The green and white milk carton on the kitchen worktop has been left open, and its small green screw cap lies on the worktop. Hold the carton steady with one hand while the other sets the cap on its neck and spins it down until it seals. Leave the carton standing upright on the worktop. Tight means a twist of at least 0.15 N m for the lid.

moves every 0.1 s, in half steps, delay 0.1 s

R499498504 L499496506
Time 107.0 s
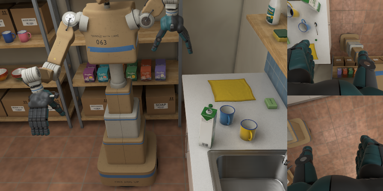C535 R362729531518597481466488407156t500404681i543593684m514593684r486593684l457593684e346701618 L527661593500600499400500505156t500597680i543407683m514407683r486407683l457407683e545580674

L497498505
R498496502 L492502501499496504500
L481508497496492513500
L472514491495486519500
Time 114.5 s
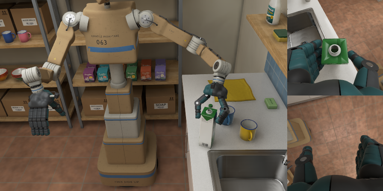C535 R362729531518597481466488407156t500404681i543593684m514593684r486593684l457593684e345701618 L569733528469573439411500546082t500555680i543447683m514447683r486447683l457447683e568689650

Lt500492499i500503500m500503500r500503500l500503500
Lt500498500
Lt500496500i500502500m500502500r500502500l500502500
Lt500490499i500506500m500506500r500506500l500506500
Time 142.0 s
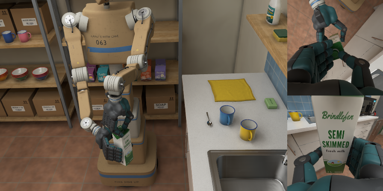C535 R452775518578520441439500420063t500455680i543543683m514543683r486543683l457543683e386716627 L455734518500600500590500544016t500524679i543482683m514482683r486482683l457482683e479684598

L499494506500600498500
R496486511500498500500 L499494506500600500500
L499494506500600500500
L499494506500600498500
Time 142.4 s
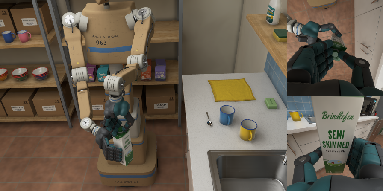C535 R452775518578520441440500420063t500455680i543543683m514543683r486543683l457543683e386716627 L454734518499600500595501469016t500524679i543482683m514482683r486482683l457482683e478684598

L499494508500596498500
L499494508500580498500
L499494508500558498500
Ri500490499m500490499r500490499l500489498 L499494506500532500500
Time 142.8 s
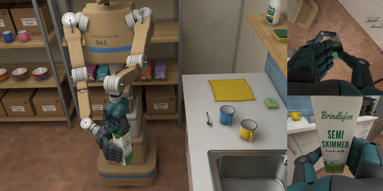C535 R452775518578520441440499420063t500454680i543543683m514543683r486543683l457543683e386716627 L455734518500600500557500418016t500524679i543482683m514482683r486482683l457483683e478684597

hold
hold
L499494508498502498500
hold
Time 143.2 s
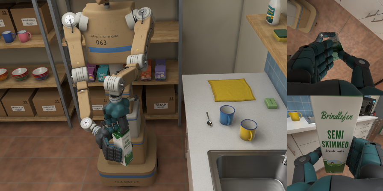C535 R452775518578520440439500421063t500454680i543543683m514543683r486543683l457543683e386716627 L455734518500600500550501413015t500524679i543483683m514482683r486483683l457483683e478683597

hold
L499494506500502500500
hold
L499494506500512500500
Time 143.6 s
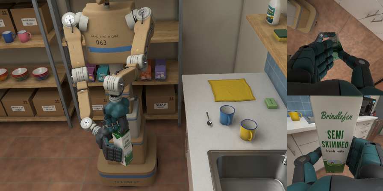C535 R452775518578520440439499421063t500454680i543543683m514543683r486543683l457543683e387716627 L455734518500600500550500413015t500524679i543483683m514482683r486483683l457483683e478684598

L499494506500530500500
L499494508498544498500
L499494508498550498500
L499494508500554500500
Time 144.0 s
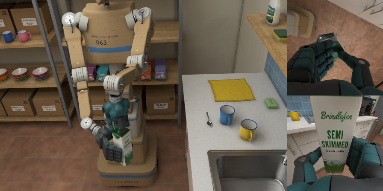C535 R452775518578520440439499421063t500454680i543542683m514542683r486542683l457542683e387716627 L455734518500600500529500404015t500524679i543483683m514483683r486483683l457483683e478684598

L501494508500554500500
L501496508500542500500
hold
L499496508500506498500
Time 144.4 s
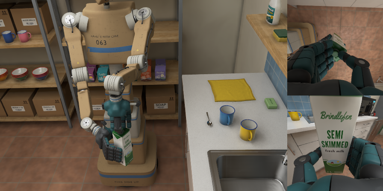C535 R452775518578520440439499421063t500454680i543542683m514542683r486542683l457542683e387716627 L455734519500600500497500400015t500524679i543483683m514483683r486483683l457483683e479685598

hold
hold
Lt500492498i500504499m500504499r500504499l500503499
Lt500500501i500499500m500499500r500499500l500499500
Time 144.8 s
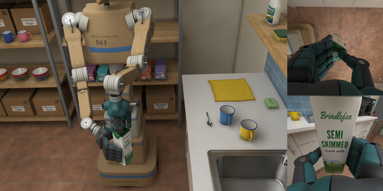C535 R452775518578520440439499421063t500454680i543542683m514542683r486542683l457542683e387716627 L455734519501600500497500400015t500524679i543483683m514483683r486483683l457483683e478685598

Lt500501500
Lt500501500i500498500m500498500r500498500l500498500
Lt500502499i500498500m500498500r500498500l500498500
Lt500502499i500497500m500497500r500497500l500497500
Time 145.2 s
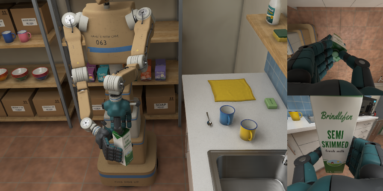C535 R452775518578520441440499420063t500454680i543542683m514542683r486542683l457542683e386716627 L455734519500600500496500400019t500526680i543481683m514481683r486481683l457481683e478685598

Lt500506500i500493500m500493500r500492500l500493500
Lt500507501i500493500m500493500r500491500l500493500
Lt500507501r500494500
Lt500502501
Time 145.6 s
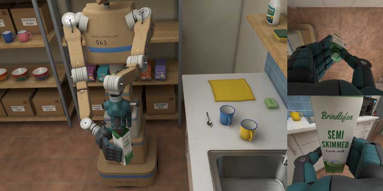C535 R452775518578520441440500420063t500454680i543543683m514543683r486543683l457543683e386715627 L455734519501600500496500400031t500531679i543474683m514474683r486474683l457474683e478685598

L499490506t500506500i500493500m500493500r500493500l500493500
L499480506t500511500i500488500m500488500r500488500l500488500
L499476506498490502500t500516500i500484500m500484500r500484500l500484500
L501482508495472505500t500519500i500483500m500483500r500483500l500483500
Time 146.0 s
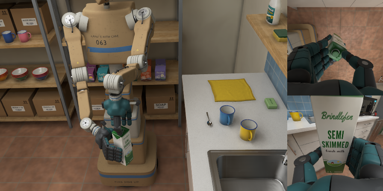C535 R452775518578520441440500420063t500454680i543543683m514543683r486543683l457543683e386715627 L455732519500600500497500400048t500538680i543464683m514464683r486464683l457464683e479685598

L506490511493448507500t500520500i500482500m500482500r500482500l500482500
L507492515490424514500t500520500i500482500m500482500r500482500l500482500
L507490517491410518500t500514500
L510490519493406520500t500508500
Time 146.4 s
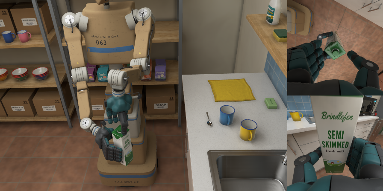C535 R452775518578520441440500420063t500454680i543543683m514543683r486543683l457543683e386715627 L456730520494599492542495410090t500559680i543443683m514443683r486443683l457443683e482691601

L507490517494406523500
L507492515497406527500
L507494515499406529500
L507494515502408532500
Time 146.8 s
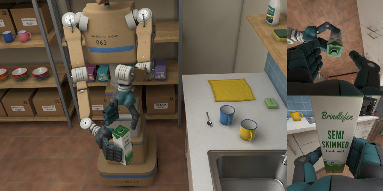C535 R452775518578520441440500420063t500454680i543543683m514543683r486543683l457543683e386715626 L458728523486597480592506462098t500564680i543439683m514439683r486439683l457439683e488702607

L506494513504410534500
L505494513507410535500
L505496513507412539500
L505496513508412541500
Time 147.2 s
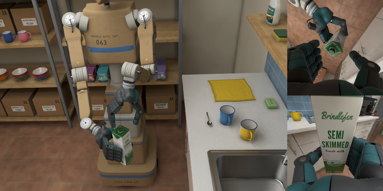C535 R452775518578520441440500420063t500454680i543543683m514543683r486543683l457543683e386715626 L460728525478593470590531530099t500564680i543439683m514439683r486439683l457439683e493709612

L506496513512414543500
L505496513513416546500
L504496511515416548500
L502496512515418550500
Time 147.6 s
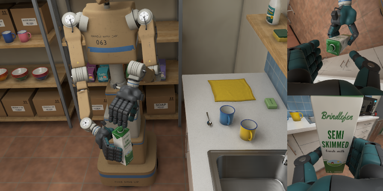C535 R452775518578520441440500420063t500454680i543543683m514543683r486543683l457543683e386715626 L461728527471587460537548579099t500564680i543439683m514439683r486439683l457439683e498716619

L504496511518420552500
L504496511520422553500
L502496510520426553500
L502496510518432552500
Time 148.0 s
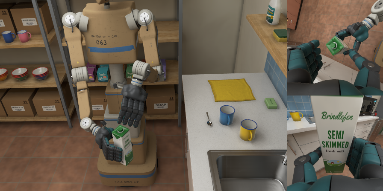C535 R452775518578520441440500420063t500454680i543543683m514543683r486543683l457543683e386715626 L462727528465580452466536587099t500564680i543439683m514439683r486439683l457439683e503721626

L502496510517442546500
L501496508516452540500
L499496506512466530500
L499496504508478519500
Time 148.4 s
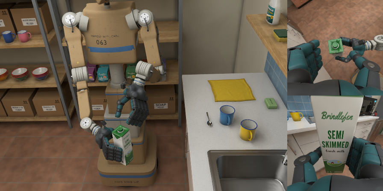C535 R452775519578520441440500420063t500454680i543543683m514543683r486543683l457543683e386715626 L463727530461575446425508566099t500564680i543439683m514439683r486439683l457439683e506724631

L499498504504488511500
hold
hold
hold
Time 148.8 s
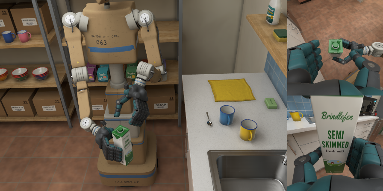C535 R452775518578520441440500420063t500454680i543543683m514543683r486543683l457543683e386715626 L463727530459573445420500560099t500564680i543439683m514439683r486439683l457439683e507725633

L494506501
L487518496500498498500
L479540488
L476556480t500497500i500503500m500503500r500503500l500503500
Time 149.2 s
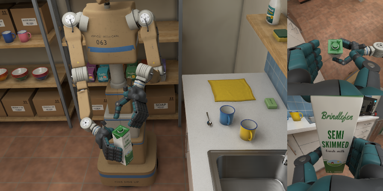C535 R452775518578520441440500420063t500454680i543543683m514543683r486543683l457543683e386715626 L462731529460573445419500559099t500564680i543439683m514439683r486439683l457439683e505726634

L475566476t500492500i500509500m500509500r500509500l500509500
R498488509 L477564476498498500500t500488500i500513500m500513500r500513500l500513500
L484556481t500497500i500501500m500501500r500501500l500501500
L487544486t500490499i500503500m500503500r500503500l500503500
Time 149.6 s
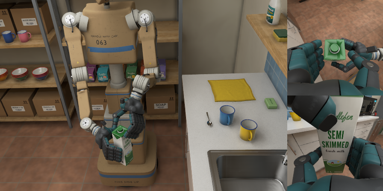C535 R452775518578520441440500420063t500454680i543543683m514543683r486543683l457543683e386715626 L457745523460573445419500559083t500557680i543448683m514448683r486448683l457448683e498728635

L490528492t500496500i500504500m500504500r500504500l500504500
L493516495t500495500
L496506499500498500500t500494500i500502500m500502500r500502500l500502500
Lt500486499i500505500m500505500r500505500l500505500
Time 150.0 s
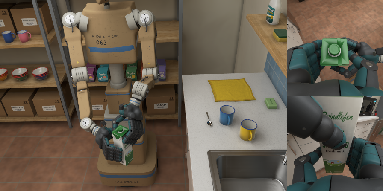C535 R452775518578520441440500420063t500454680i543543683m514543683r486543683l457543683e386715626 L455752520460573445419500559075t500552680i543451683m514451683r486451683l457451683e495728636

Lt500499500i500501500m500501500r500501500l500501500
Lt500499500i500502500m500502500r500502500l500502500
Li500505500m500505500r500505500l500505500
hold
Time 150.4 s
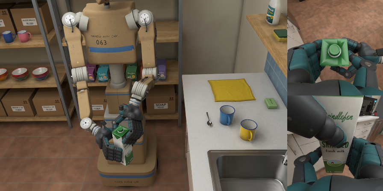C535 R452775518578520441440500420063t500454680i543543683m514543683r486543683l457543683e386715626 L455752520461573444419500558068t500547680i543453683m514453683r486453683l457453683e495728636

Li500505500m500505500r500505500l500505500
Li500505500m500499500r500499500l500505500
Li500505500m500499500l500505500
Li500505500l500505500
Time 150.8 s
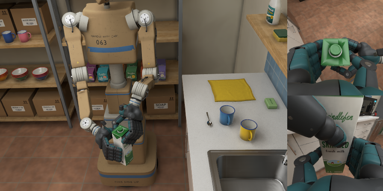C535 R452775519578520441440500420063t500454680i543543683m514543683r486543683l457543683e386715626 L455752520461573444419500558065t500548680i543457684m514457684r486457684l457457684e495728636

L497496505
hold
hold
hold
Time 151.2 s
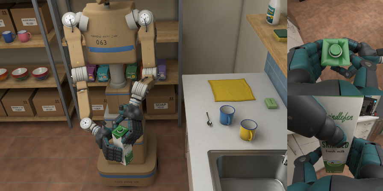C535 R452775519578520441440500420063t500454680i543543683m514543683r486543683l457543683e386715626 L455752520461573444419500558065t500548680i543457684m514457684r486457684l457457684e495728636

Li500501500m500501500r500501500l500501500
Lt500492499i500504499m500504499r500504499l500504499
Lt500483497i500507499m500507499r500507499l500507499
Lt500477495i500510498m500510498r500510498l500510498
hold
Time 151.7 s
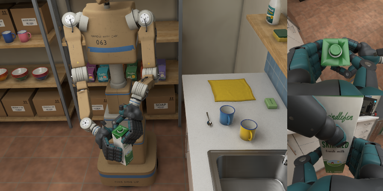C535 R452775519578520441440500420063t500454680i543543683m514543683r486543683l457543683e386715626 L455752520461573444419500558063t500546680i543458683m514458683r486458683l457458683e495728636

Li500511498m500511498r500511498l500511498
hold
hold
Rt500511499i500495500m500495500r500495500l500494499
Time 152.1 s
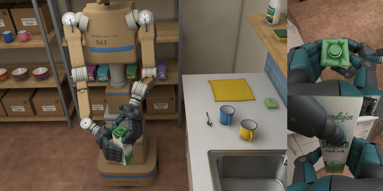C535 R452775518578520441440500420063t500454680i543543683m514543683r486543683l457543683e386715626 L455752520461573444419501558061t500545680i543458683m514458683r486458683l457458683e495728636

Rt500500501i500501500m500501500r500501500l500501500
Rt500499500
R498488509t500499500i500502500m500502500r500502500l500502500
Rt500499500i500502500m500502500r500502500l500502500
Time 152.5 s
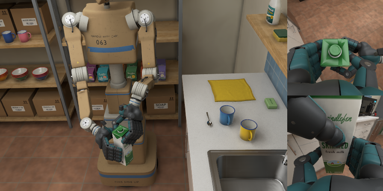C535 R452774518579520441440500420066t500452681i543544684m514544684r486544684l457544684e386715626 L455753520461574445419501558061t500545680i543458683m514458683r486458683l457458683e495728636

Rt500498500i500503500m500503500r500503500l500503500
Rt500492500i500508500m500508500r500508500l500508500
Rt500491499i500507500m500507500r500507500l500507500
Rt500494500
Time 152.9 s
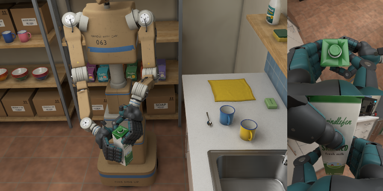C535 R452774518578520441440500420072t500450681i543547684m514547684r486547684l457547684e386715626 L455753520461573445419500558061t500545680i543458683m514458683r486458683l457458683e495728636

Rt500498500
R489492516t500496500i500505500m500505500r500505500l500505500
R474492525t500491500i500510500m500510500r500510500l500510500
R453494541500502500500
